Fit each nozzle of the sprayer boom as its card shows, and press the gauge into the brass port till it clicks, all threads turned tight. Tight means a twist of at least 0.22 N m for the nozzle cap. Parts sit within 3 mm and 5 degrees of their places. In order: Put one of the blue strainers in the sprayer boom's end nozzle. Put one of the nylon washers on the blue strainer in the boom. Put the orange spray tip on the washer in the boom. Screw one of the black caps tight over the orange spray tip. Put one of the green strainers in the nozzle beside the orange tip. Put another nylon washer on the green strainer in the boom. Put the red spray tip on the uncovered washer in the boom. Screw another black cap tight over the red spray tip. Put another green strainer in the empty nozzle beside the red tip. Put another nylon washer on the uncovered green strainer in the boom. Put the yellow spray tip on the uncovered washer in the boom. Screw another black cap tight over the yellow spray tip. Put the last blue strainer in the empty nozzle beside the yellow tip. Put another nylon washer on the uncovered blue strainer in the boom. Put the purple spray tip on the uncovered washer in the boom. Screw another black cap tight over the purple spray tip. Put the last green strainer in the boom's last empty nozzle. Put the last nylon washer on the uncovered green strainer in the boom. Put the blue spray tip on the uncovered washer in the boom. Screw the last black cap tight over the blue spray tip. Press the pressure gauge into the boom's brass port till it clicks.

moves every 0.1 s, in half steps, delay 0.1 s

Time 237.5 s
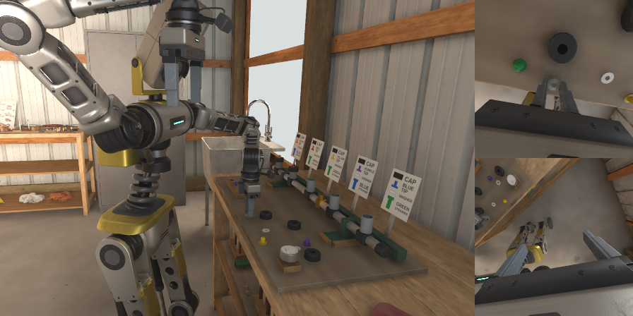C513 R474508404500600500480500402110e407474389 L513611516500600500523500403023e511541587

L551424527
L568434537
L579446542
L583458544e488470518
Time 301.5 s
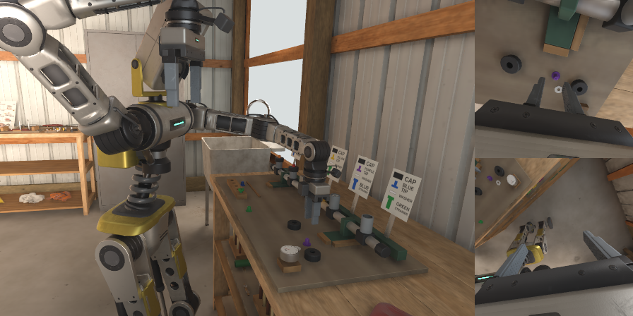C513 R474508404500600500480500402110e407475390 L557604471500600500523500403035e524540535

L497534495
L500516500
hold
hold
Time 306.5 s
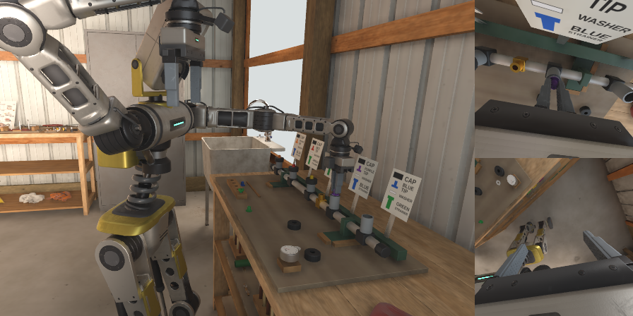C513 R474508404500600500480500402110e407474390 L585588505500600500523500403013e525532545

hold
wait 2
L500502500500500500540
L500502500500500500540
L500502500500500500540
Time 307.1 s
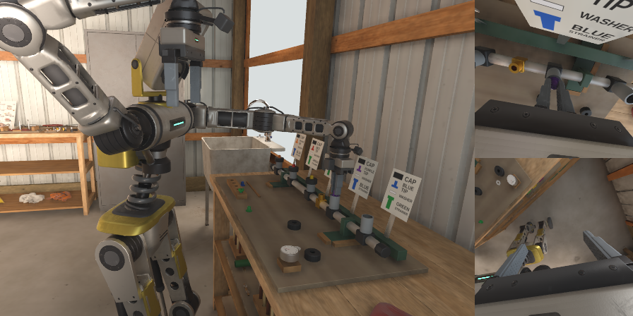C513 R474508404500600500480500402110e407474390 L585588505500600500523500403031e525532544

L500500500500500500511
hold
hold
L500488500
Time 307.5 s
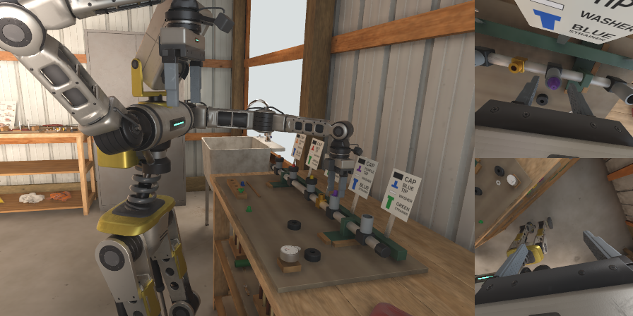C513 R474508404500600500480500402110e407474390 L585588505500600500523500403057e525532544

L500468500
L482456498
L449460494
L423480491
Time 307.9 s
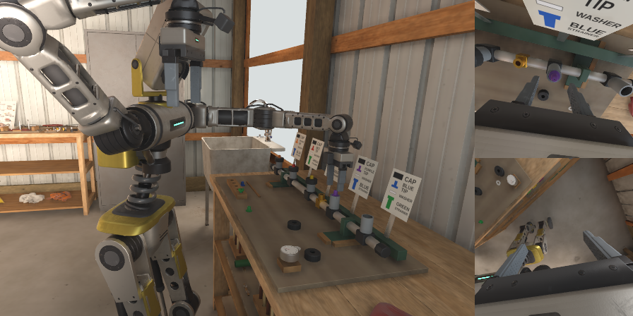C513 R474508404500600500480500402110e407474390 L580581504500600500523500403057e525529550

L407508487e493502566
L404536485e491510556
L409558486
L421574490
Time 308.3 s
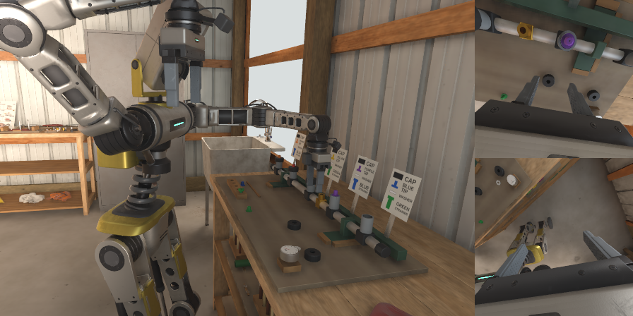C513 R474508404500600500480500402110e407475390 L561587501501600500523500403057e523531563

L438588492
L457590494
L477580495
L490560497
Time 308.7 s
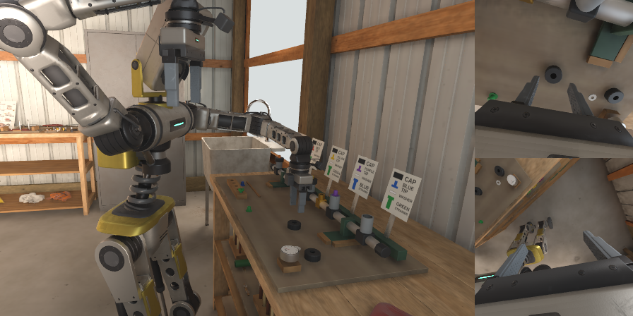C513 R474508404500600500480500402110e407475390 L551605500500600500524500403057e522540565

L497538500
L500518500
L500506500
hold
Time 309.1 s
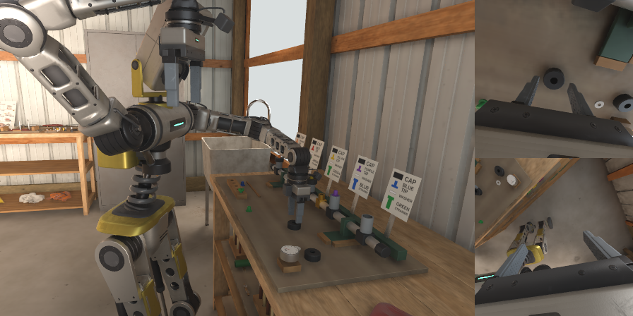C513 R474508404500600500480500402110e407475390 L551610500500600500523500403057e521543565

hold
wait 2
L500514500
L500528500
L500532500
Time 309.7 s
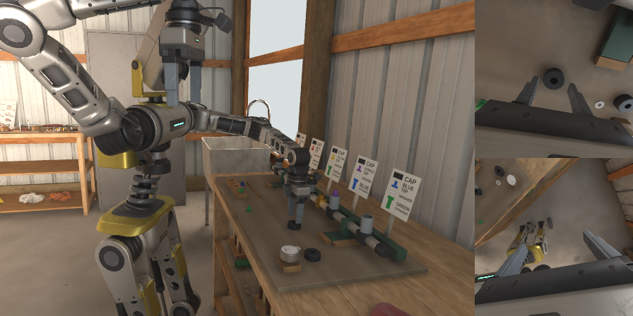C513 R474508404500600500480500402110e407475390 L551612500500600500523500403057e521544564

L500526500
L500518500
L500510500
hold
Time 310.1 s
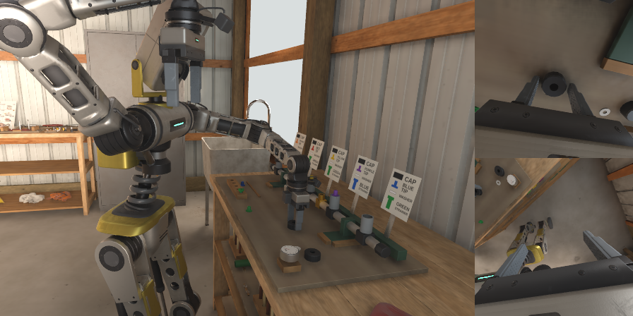C513 R474508404500600500480500402110e407475390 L551617500500600500523500403057e521546564

hold
hold
L500500500500500500481
hold
hold
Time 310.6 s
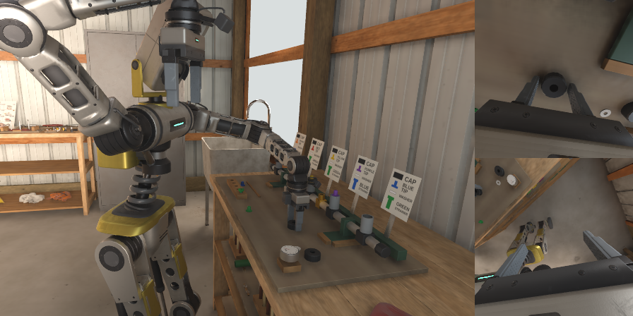C513 R474508404500600500480500402110e407475390 L551617500500600500523500403045e521546564

hold
L500490500e503488498
L500474500500500500492
L503452500
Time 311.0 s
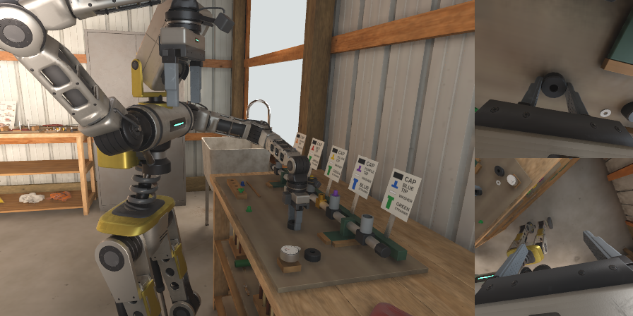C513 R474508404500600500480500402110e407474390 L551616500500600500523500403045e521544564

L506432501
L516416501
L524408503
L536408506
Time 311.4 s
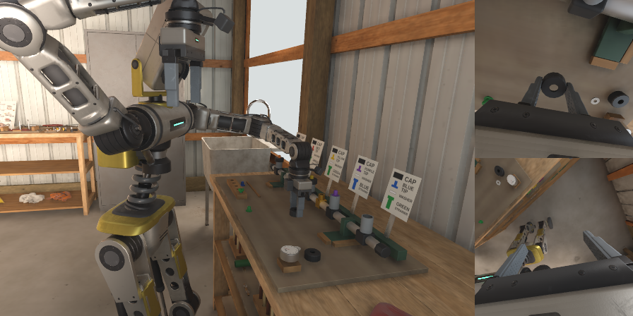C513 R474508404500600500480500402110e407474390 L553601500500600500523500403045e522537565

L546414506e508454484
L556422507
L566428510
L574438511
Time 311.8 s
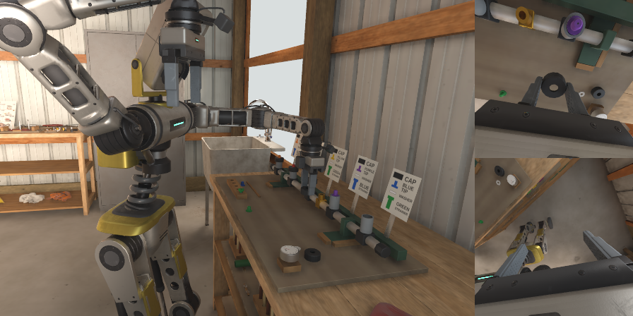C513 R474508404500600500480500402110e407474390 L564582502500600500523500403045e524529561

L583448512
L580462512
L570480509
L551498506
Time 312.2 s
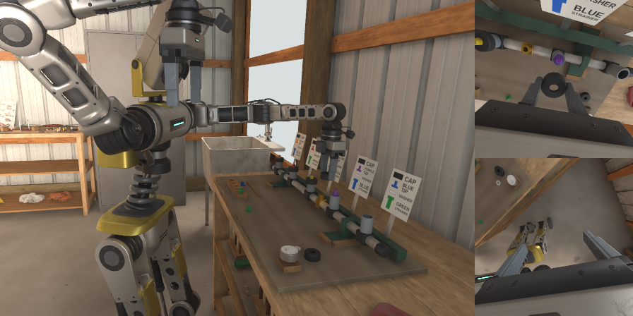C513 R474508404500600500480500402110e407474390 L580572504499600500523500403045e525524548

L527508503
L510510503
hold
L500504500
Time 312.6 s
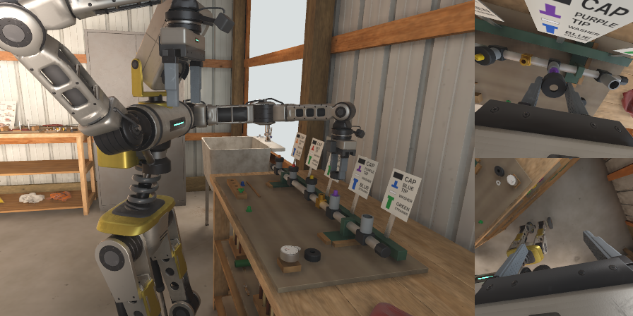C513 R474508404500600500480500402110e407474390 L585573505500600500523500403045e525525544

hold
hold
hold
L500522500
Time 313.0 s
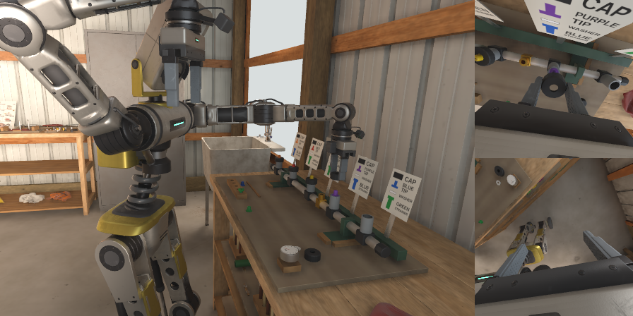C513 R474508404500600500480500402110e407474390 L585574505500600500523500403045e525525544

L500546500
L500566500
L500568500
L500552500
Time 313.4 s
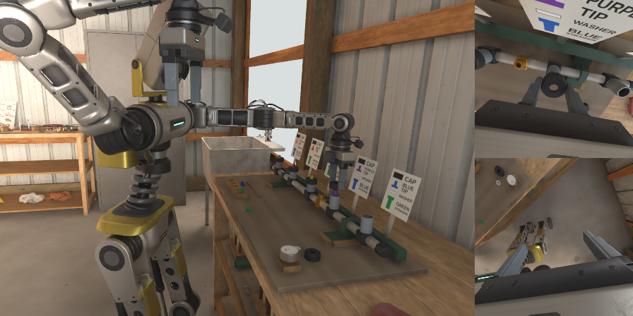C513 R474508404500600500480500402110e407474390 L585586505500600500523500403045e525531544

L500530500e500506500
L500518500
L500514500500506500500
L500510500500542500500
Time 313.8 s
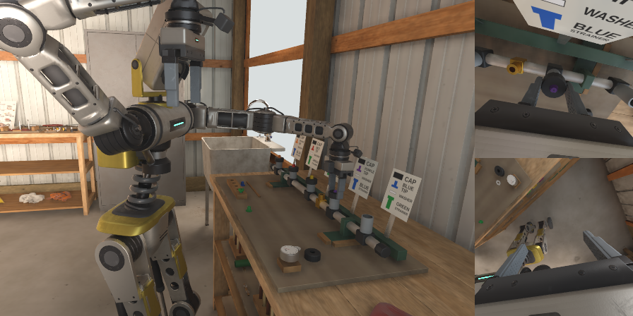C513 R474508404500600500480500402110e407475390 L585591505500600500522500402045e525533544

L500508500500580500500
L500508500500598500500
L500508500500602500500
L500506500500602500500
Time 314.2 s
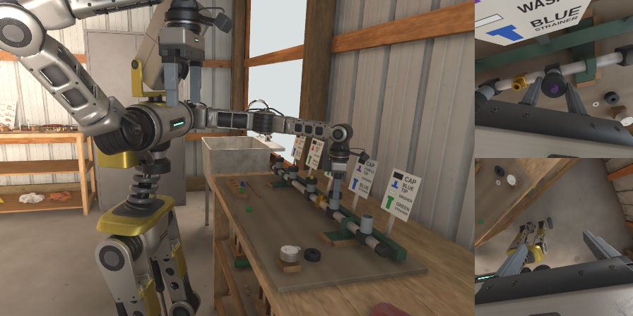C513 R474508404500600500480500402110e407475390 L585591505500600500458500409045e525533544

L500506500500602500500
L500506500500602500500e502498499
L500506500500602500500
L500506500500604500500
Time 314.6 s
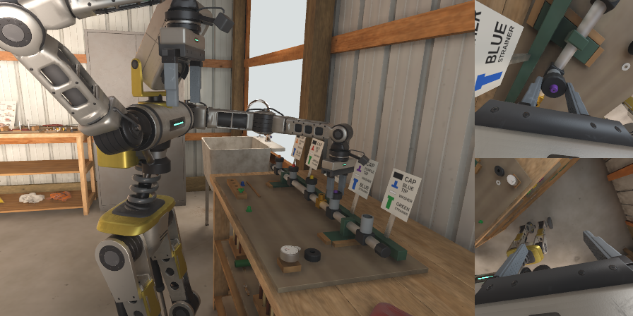C513 R474508404500600500480500402110e407474390 L585591505500600500408500461045e525533544

L500506500500604500500
L500506500500602500500
L500506500500602500500e500496503
L500506500500602500500
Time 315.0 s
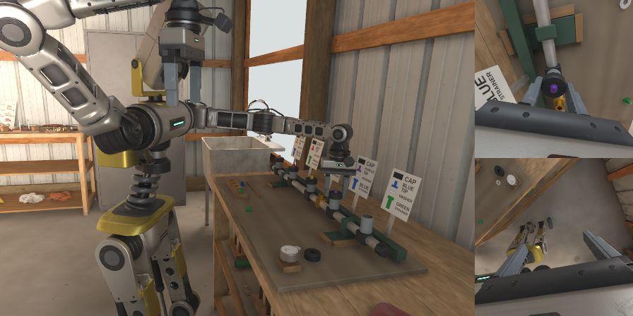C513 R474508404500600500480500402110e407474390 L585591505500600500406500535045e525533544

L500506500500602500500
L500506500500604500500
L500506500500604500500
L500506500500602500500
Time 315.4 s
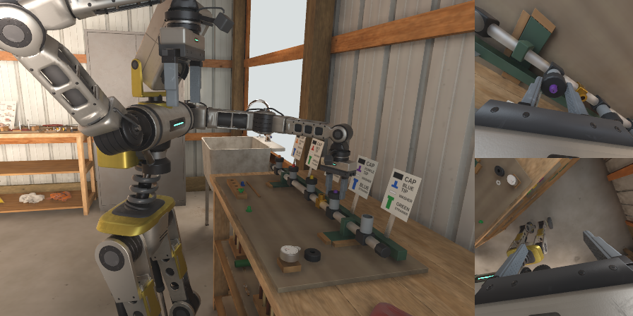C513 R474508404500600500480500402110e407475390 L585591505500600500455500589045e525533545

L502506499500602500500e500498497
L502506499500602500500
L502506499500596500500
L502506499500562500500
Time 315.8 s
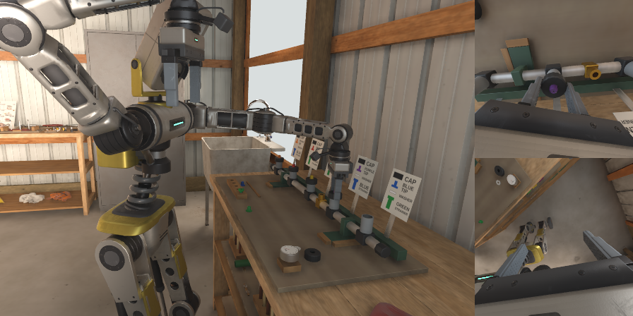C513 R474508404500600500480500402110e407474390 L585591505500600500526500597045e525533544

hold
hold
L502504499500502500500
hold
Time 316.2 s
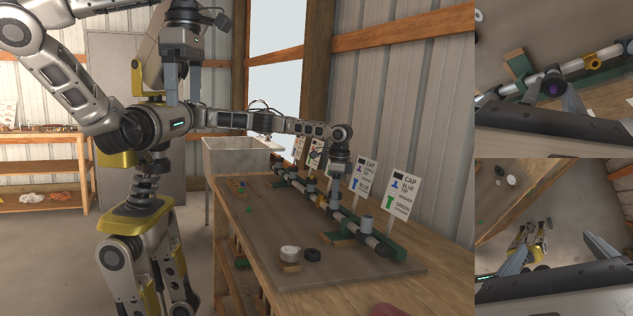C513 R474508404500600500480500402110e407474390 L585591505500600500536500593045e525533544

hold
L500500500
hold
hold
hold
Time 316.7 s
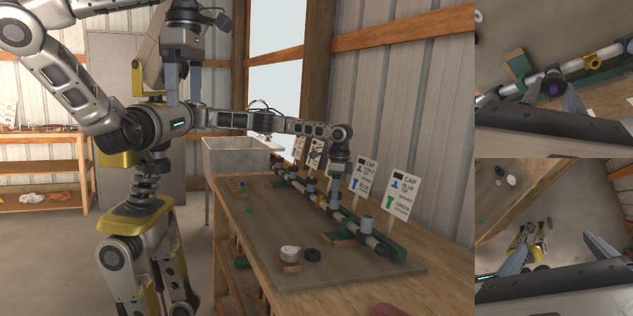C513 R474508404500600500480500402110e407474390 L585591505500600500536500593045e525533545

L502502499500456500512
L502504499500412500500
L500504500500394500500
L500502500500394500500
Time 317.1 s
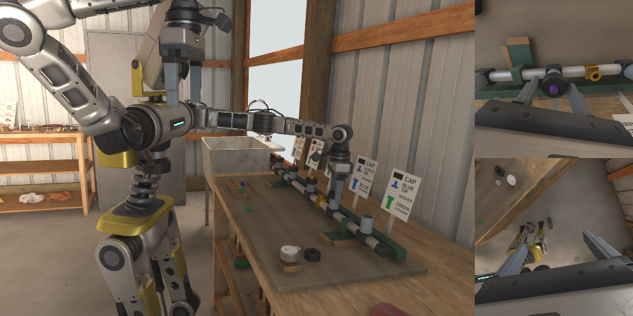C513 R474508404500600500480500402110e407474390 L585592505500600500486500599057e525534544

L500500500500394500500e500496500
L500500500500392500500
L500498500500392500500
L500500500500394500500
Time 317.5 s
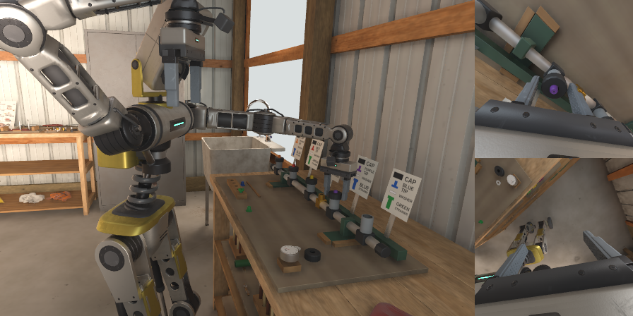C513 R474508404500600500480500402110e407475390 L585591505500600500420500559057e525534544

L500500500500394500500
L500500500500392500500e500496500
L500500500500392500500
L500500500500394500500
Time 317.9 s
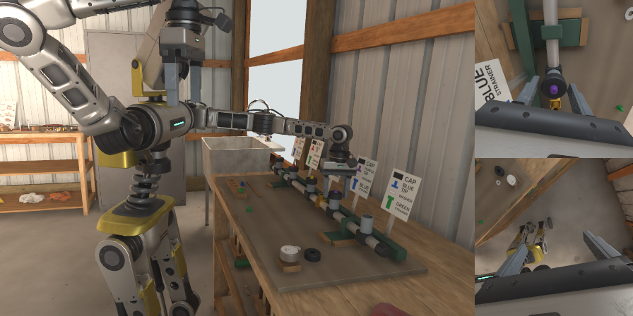C513 R474508404500600500480500402110e407474390 L585591505500600500401500484057e525534544

L500502500500394500500
L500500500500392500500
L500500500500392500500e500496500
L500500500500394500500
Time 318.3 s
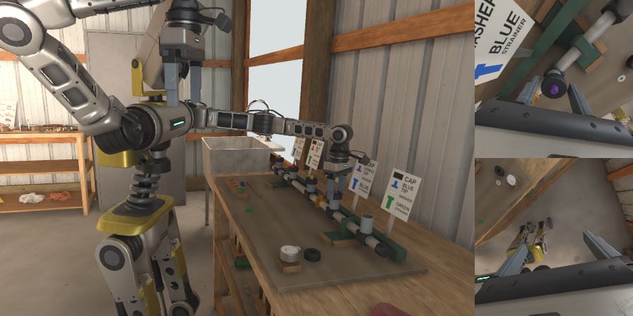C513 R474508404500600500480500402110e407474390 L585592505500600500442500419057e525534544

L500500500500394500500
L500500500500392500500
L500500500500392500500
L499500498498394501500e502496499
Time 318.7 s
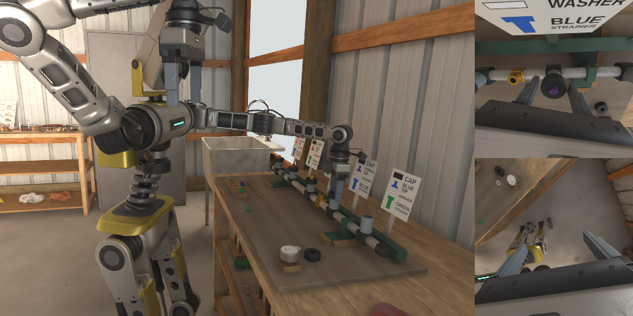C513 R474508404500600500480500402110e407474390 L585591505500600500517500402057e525535544

L500502500500394500500
L500500500500392500500
L500500500500392500500
L500500500500394500500
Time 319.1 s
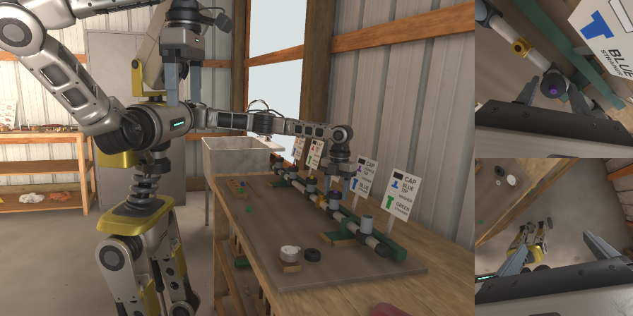C513 R474508404500600500480500402110e407474390 L585592505500600500582500443057e525534544

L500500500500394500500
L500500500500394500500e500494503
L500500500500392500500
L500500500500400500500
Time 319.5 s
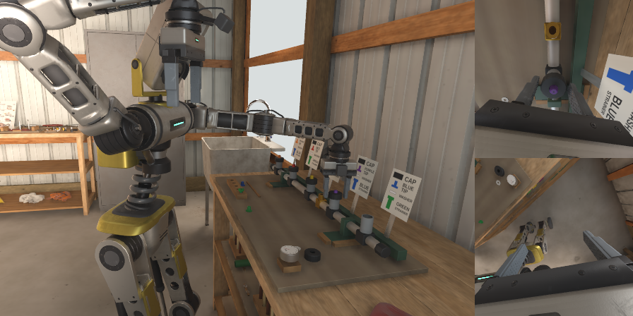C513 R474508404500600500480500402110e407474390 L585592505500600500598500519057e525534544

L500500500500438500500
L500500500500476500500
hold
hold
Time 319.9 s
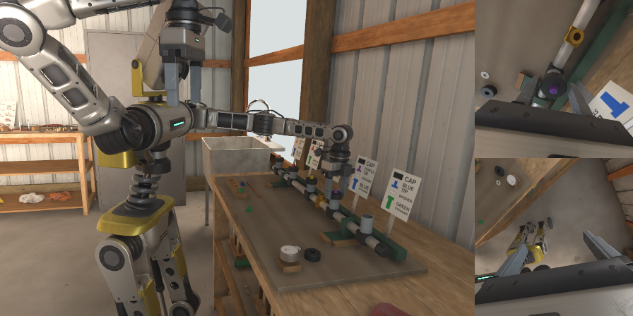C513 R474508404500600500480500402110e407474390 L585592505500600500589500546057e525535544

L500500500500502500481
hold
hold
hold
L501500502500508500500
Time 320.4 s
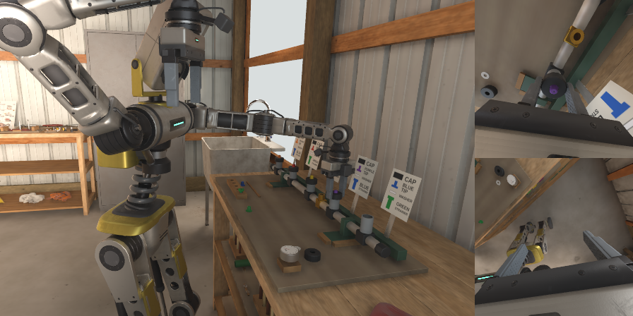C513 R474508404500600500480500402110e407474390 L585592505500600500589500545045e525535544

L500500500500544500490
L500500500500584500500
L501500502500602500500
L501500502500606500500
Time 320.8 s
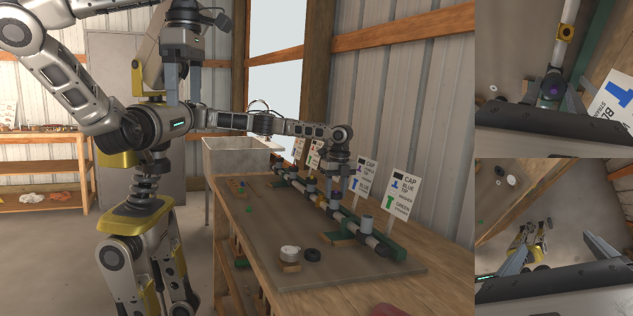C513 R474508404500600500480500402110e407474390 L585592505500600500600500505045e525535544

L501500502500608500500e500494500
L501500502500608500500
L501500502500606500500
L503500500500606500500
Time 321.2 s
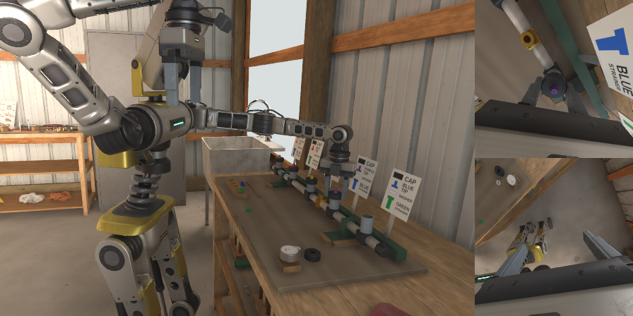C513 R474508404500600500480500402110e407474390 L585592505500600500574500433045e525535544

L503500500500608500500
L503498500500608500500e498494501
L503498500500608500500
L503498500500608500500
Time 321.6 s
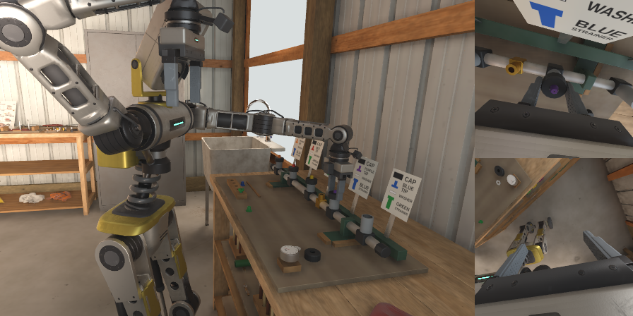C513 R474508404500600500480500402110e407475390 L585592505500600500504500400045e525534544

L503498500500606500500
L502498499500606500500
L502498499500608500500e500492500
L502498499500608500500
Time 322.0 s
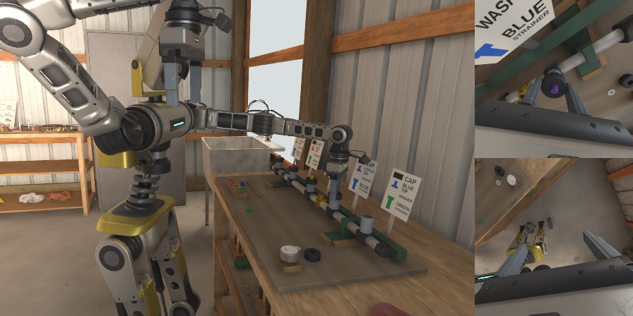C513 R474508404500600500480500402110e407475390 L585592505500600500431500427045e525534545

L502498499500608500500
L502498499500606500500
L502498499500606500500
L502498499501608502500
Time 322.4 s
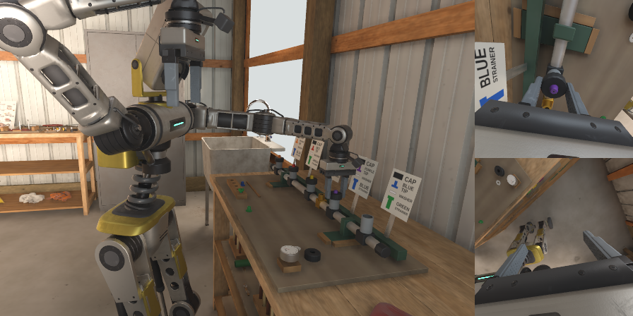C513 R474508404500600500480500402110e407475390 L585592505501600500400501498045e525534545

L502498499501608502500e500494493
L500498497501608502500
L500498497501608502500
L499498498501608502500
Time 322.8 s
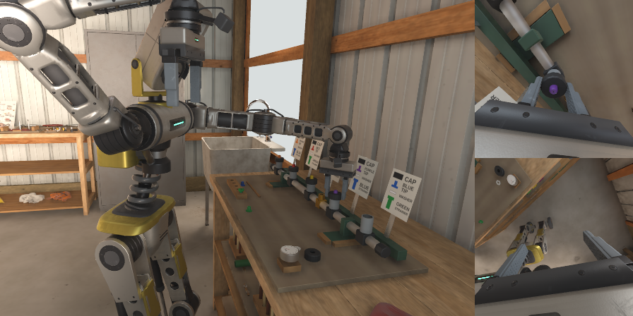C513 R474508404500600500480500402110e407474390 L585592505501600500429501570045e525534545

L499498498501606502500
L500498500501606502500e499492496
L500496500500608500500
L500496500502602499500
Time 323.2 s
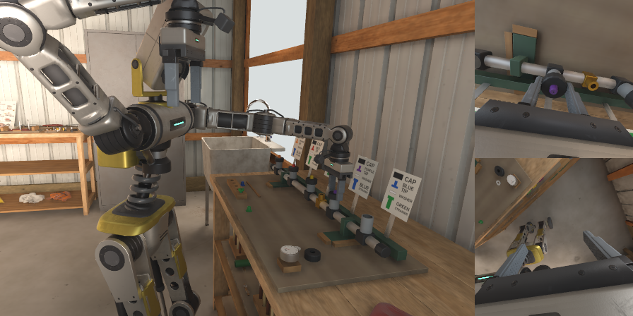C513 R474508404500600500480500402110e407475390 L585592505500600499499501600045e525534545

L500496500502564499500
hold
hold
L500496500502500499500
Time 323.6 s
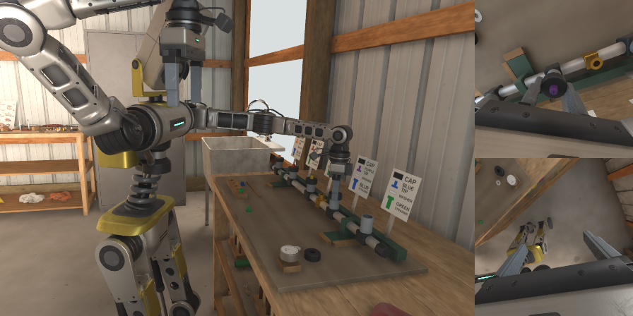C513 R475508404500600500480500402110e407474390 L585592505500600499537501593045e525534545

L500496500502494499512
L500496500502456499500
L500498500500416500500
L500502500501396502500e498498497
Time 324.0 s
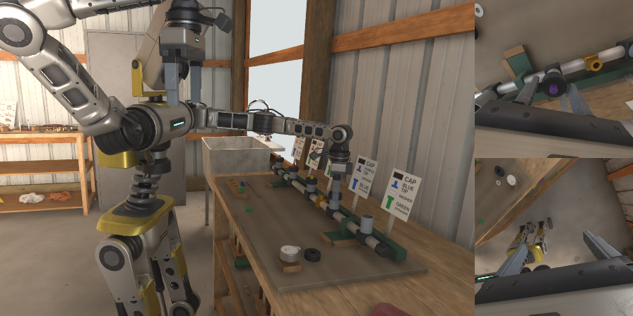C513 R474508404500600500480500402110e407474390 L585591505501600500516500599057e525534545

L500502500501394502500
L500500500500394500500
L498500501500392500500
L498502501500392500500e501496502
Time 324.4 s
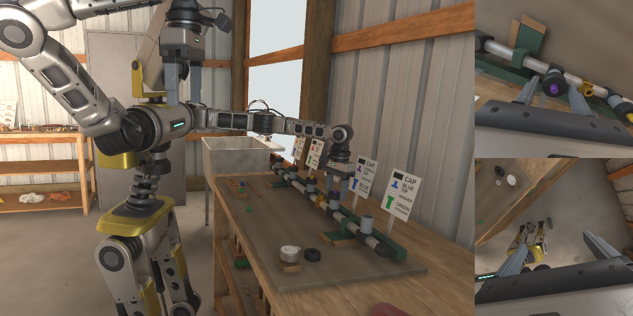C513 R474508404500600500480500402110e407475390 L585591505500600500441500581057e525534544

L500500500500392500500
L500500500500392500500
L500502500500394500500
L500500500500394500500
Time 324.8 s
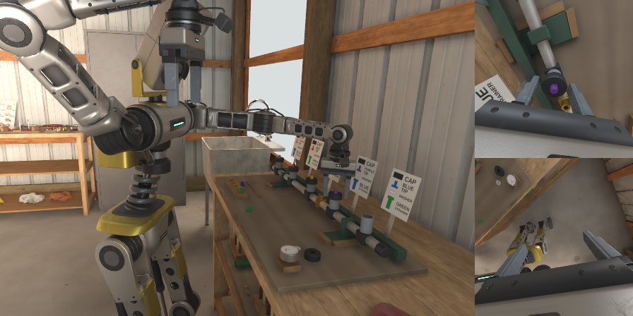C513 R474508404500600500480500402110e407475390 L585592505500600500401500514057e525534545

L500500500500392500500
L500500500500392500500e502498496
L500500500500394500500
L500498500500394500500
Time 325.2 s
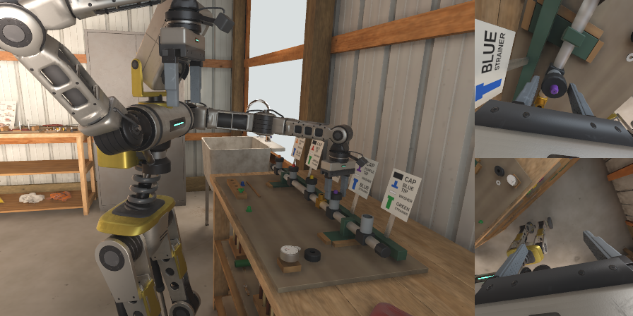C513 R474508404500600500480500402110e407474390 L585592505500600500420500440057e525534544

L499500498500392500500
L499500498500392500500e500494500
L500502500500394500500
L501500502498394501500
